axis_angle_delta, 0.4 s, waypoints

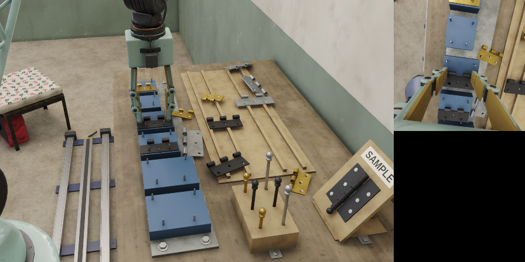R 520 -359 57, 0 0 -100, 0 -100 0, 70. Base. Camera -481 -301 659, 82 -15 -56, -18 -98 1

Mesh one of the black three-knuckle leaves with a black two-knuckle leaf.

position: -0.1 -1.2 1.8; rotation: 0.97 0.19 -0.13 0.3
